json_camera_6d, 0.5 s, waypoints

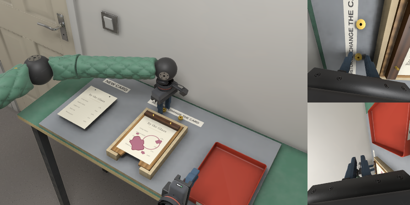R 120 215 995, 54 -46 70, -9 80 59, 13. L 43 25 1401, -1 72 69, -69 50 -53, 34. Base. Camera 1026, 0 -72 -69
{"right": {"position": [0.120, 0.215, 0.995], "rotation": [0.836, 0.383, -0.393, -0.088, 0.800, 0.594], "gripper": 0.013}, "left": {"position": [0.043, 0.025, 1.401], "rotation": [0.725, 0.482, -0.491, -0.688, 0.500, -0.526], "gripper": 0.034}, "base": [0.000, 0.000, 0.000]}

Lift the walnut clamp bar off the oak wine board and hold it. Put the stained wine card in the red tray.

{"right": {"position": [0.037, 0.195, 1.052], "rotation": [0.836, 0.385, -0.391, -0.069, 0.780, 0.621], "gripper": 0.013}, "left": {"position": [0.039, -0.002, 1.342], "rotation": [0.765, 0.448, -0.463, -0.644, 0.530, -0.551], "gripper": 0.037}, "base": [0.000, 0.000, 0.000]}
